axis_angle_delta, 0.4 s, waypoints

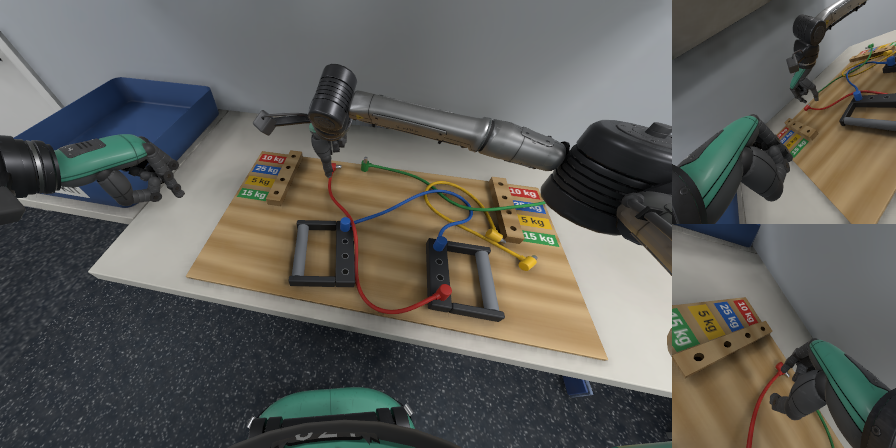R 587 -17 71, 1 -10 -99, 99 13 0, 21, tips 15 21 124, 15 72 125, 6 43 74, -10 40 66, -22 39 59. L 449 232 139, 21 -29 -93, -73 59 -34, 0, tips 21 -44 80, 18 -47 124, 6 -44 74, -10 -40 67, -23 -39 60. Base. Camera 135 -5 437, 61 -5 -79, -7 -100 1

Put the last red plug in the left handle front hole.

right position: 0.5 1.4 0.2; rotation: -0.19 0.01 -0.98 9.3; gripper: 2.2; thumb: 0.0 -0.1 0.0; index: 0.0 0.0 0.0; middle: 0.0 0.0 0.0; ring: 0.0 0.0 0.0; little: 0.0 0.0 0.0
left position: -0.1 0.0 0.0; thumb: 0.0 0.0 0.1; index: 0.0 -0.1 0.0; middle: 0.0 0.0 0.0; ring: 0.0 0.1 0.0; little: 0.0 0.0 0.0
base: -0.1 0.0 0.0
